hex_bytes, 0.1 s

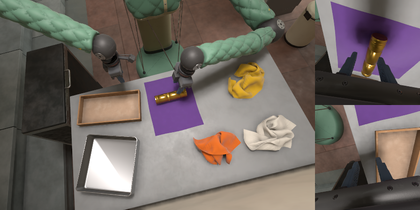R -244 696 414, 0 100 0, 22 0 -98, 41. L 20 755 376, -26 96 -6, 22 0 -97, 50. Base. Camera 830, -9 93 35, 99 10 0

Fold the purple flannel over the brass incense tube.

800800800800800800A098067F97F980080E8008AD800800800
